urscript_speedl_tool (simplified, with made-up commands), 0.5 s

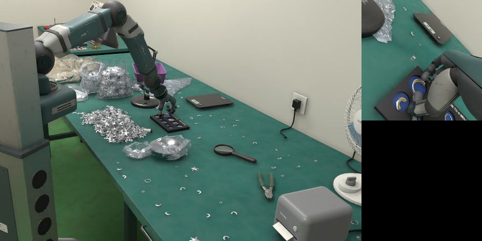R -35 703 1726, -5 100 5, 76 0 65, 17, tips 16 22 107, 18 64 108, 6 44 67. Base. Camera 715, 2 39 92, 100 -5 0

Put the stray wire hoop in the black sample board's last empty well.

speedl(in_tool([0.001, 0.002, 0.002, 0.00, 0.00, 0.00]), a=5)
rq_move(197)
set_thumb([0.000, -0.010, 0.002])
set_index([-0.001, 0.014, 0.002])
set_middle([0.000, 0.000, 0.000])
set_base([0.000, 0.000, 0.000])
